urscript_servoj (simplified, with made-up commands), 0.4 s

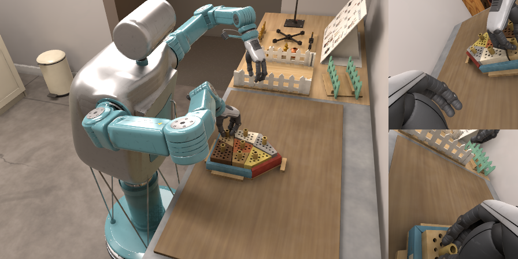R joints 121 18 -101 127 66 -61 69, 397 41 84, -3 -4 -100, 65 76 -5, 13, tips 15 31 125, 24 59 125, 6 58 125. L joints 128 84 -91 128 103 -68 3, 440 282 179, 0 0 -100, -73 68 0, 32, tips 15 -23 124, 24 -70 125, 7 -70 125. Torso joints 174. Base. Camera 637 -830 845, -30 71 -63, 94 33 -7
right: servoj([2.1041, 0.3204, -1.7613, 2.2248, 1.1464, -1.0616, 1.2076])
right: rq_move(221)
right: set_thumb([0.015, 0.031, 0.125])
right: set_index([0.024, 0.059, 0.125])
right: set_middle([0.006, 0.058, 0.125])
left: servoj([2.2278, 1.4608, -1.5944, 2.2257, 1.8061, -1.1896, 0.0559])
left: rq_move(170)
left: set_thumb([0.015, -0.023, 0.124])
left: set_index([0.024, -0.070, 0.125])
left: set_middle([0.007, -0.070, 0.125])
set_torso([0.174])
set_base([0.000, 0.000, 0.0000])

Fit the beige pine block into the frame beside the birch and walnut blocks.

right: servoj([2.1517, 0.3319, -1.7093, 2.2167, 1.2396, -1.0774, 1.1679])
right: rq_move(170)
right: set_thumb([0.015, 0.023, 0.124])
right: set_index([0.024, 0.070, 0.125])
right: set_middle([0.006, 0.070, 0.126])
left: set_thumb([0.015, -0.023, 0.125])
set_base([0.000, 0.000, 0.0001])
